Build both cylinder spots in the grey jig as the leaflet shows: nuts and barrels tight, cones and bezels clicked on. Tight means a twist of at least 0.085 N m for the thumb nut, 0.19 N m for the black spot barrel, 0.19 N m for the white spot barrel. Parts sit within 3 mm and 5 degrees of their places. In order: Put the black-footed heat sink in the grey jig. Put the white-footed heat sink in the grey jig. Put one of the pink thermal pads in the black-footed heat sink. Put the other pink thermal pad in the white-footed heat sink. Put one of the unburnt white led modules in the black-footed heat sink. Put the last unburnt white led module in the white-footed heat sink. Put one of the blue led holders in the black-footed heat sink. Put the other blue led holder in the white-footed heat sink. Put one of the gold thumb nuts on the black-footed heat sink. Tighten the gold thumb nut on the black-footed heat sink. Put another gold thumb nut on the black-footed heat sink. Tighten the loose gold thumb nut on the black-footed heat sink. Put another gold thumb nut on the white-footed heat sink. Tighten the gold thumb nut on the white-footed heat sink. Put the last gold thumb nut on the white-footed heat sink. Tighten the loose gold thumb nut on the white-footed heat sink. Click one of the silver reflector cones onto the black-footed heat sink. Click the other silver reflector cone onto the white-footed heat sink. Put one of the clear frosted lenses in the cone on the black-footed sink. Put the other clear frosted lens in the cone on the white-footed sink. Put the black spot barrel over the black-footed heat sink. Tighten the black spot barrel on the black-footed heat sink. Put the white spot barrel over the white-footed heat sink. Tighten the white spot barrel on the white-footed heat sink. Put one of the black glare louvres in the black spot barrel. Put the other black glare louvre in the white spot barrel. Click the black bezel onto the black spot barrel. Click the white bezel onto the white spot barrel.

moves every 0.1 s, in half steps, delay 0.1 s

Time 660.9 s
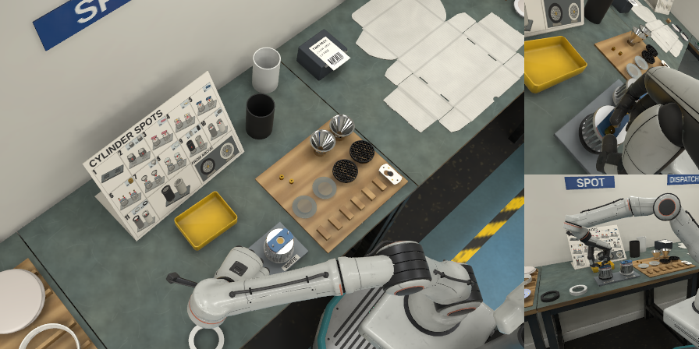C563 R500870357500600500552500585008t524547654i525588656m510563596r486559584l469556577e589796343

Ri500499500m500499507r500499506l501500505
Rm500499505r500501505
Rm500500503r500500503l500500503
Rm500500502r500500503l500500502
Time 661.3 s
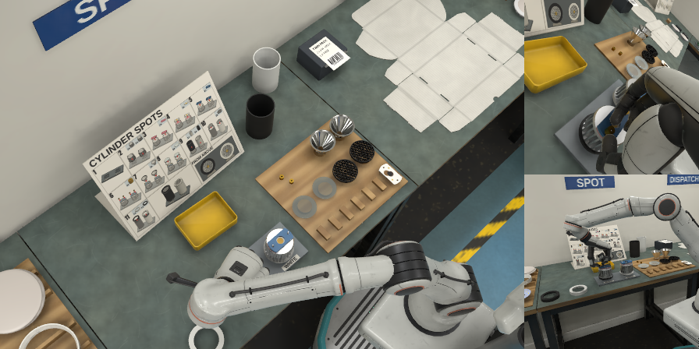C563 R500870357500600500552500585007t524547654i525588657m509561604r486557592l470556583e589796343

hold
R504494502500492500500
R503490504500476500500
R503490504497456501500
R504494502497438501500
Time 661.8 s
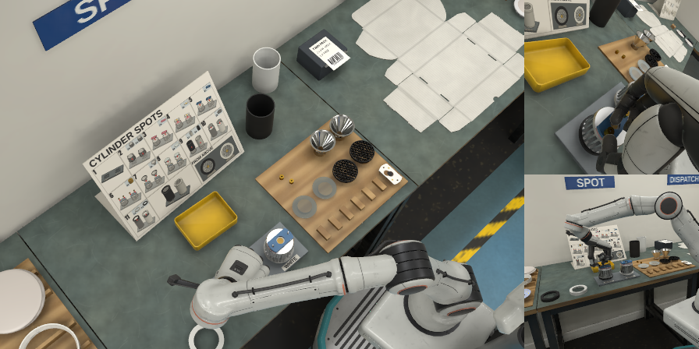C563 R500869358500600500545500589007t524547654i525588657m509561605r486557594l470555585e591794343

R504496502499426502500
R502496501501420503500
R501496503501420503500
R504496502499422502500
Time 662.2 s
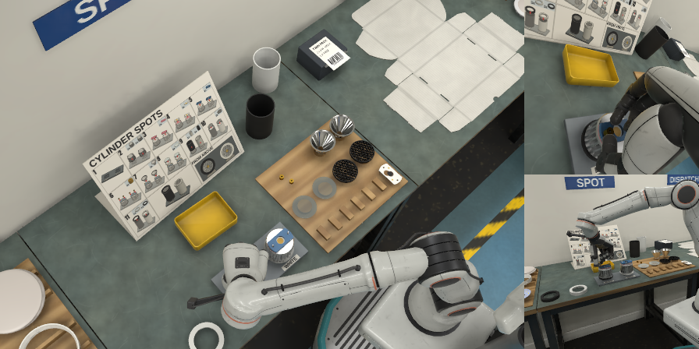C563 R500869359501600499492501600007t524547654i525588657m509561605r486557594l470555585e607785345

R504498502498422504500
R501496503498422504500
R501496503498424504500
R501496503498430504500
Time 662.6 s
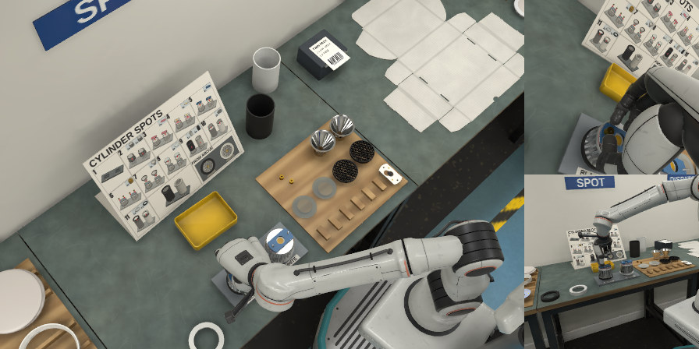C563 R500869359502600500437501578007t524547654i525588657m509561605r486557594l470555585e623780349

R501498503498436504500
R501496503498444504500
R501496503498452504500
R501498503498456504500
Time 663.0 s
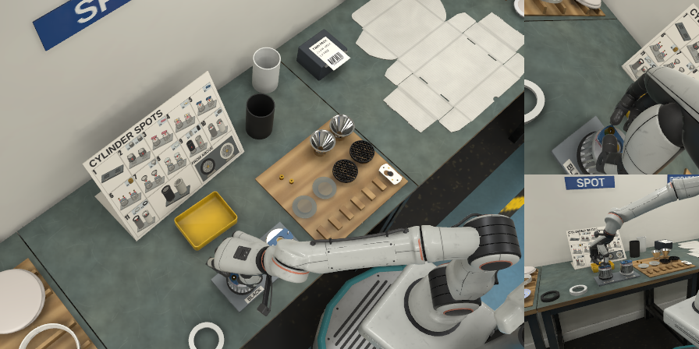C563 R499869359502600500408501538007t524547654i525588657m509561605r486557594l470555585e631778352

R500498504496456503500
R500496504497458501500
R501496503499458502500
R502500501497458501500
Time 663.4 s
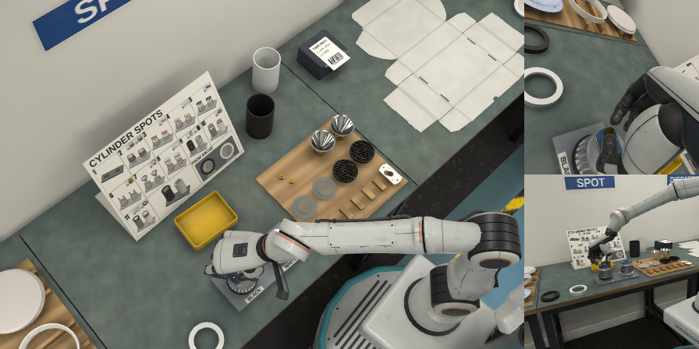C563 R499869359501600500400501505007t524547654i525588657m509561605r486557594l470555585e632778353

R499502502497464501500
R499506502499472502500
R502504501499484502500
hold
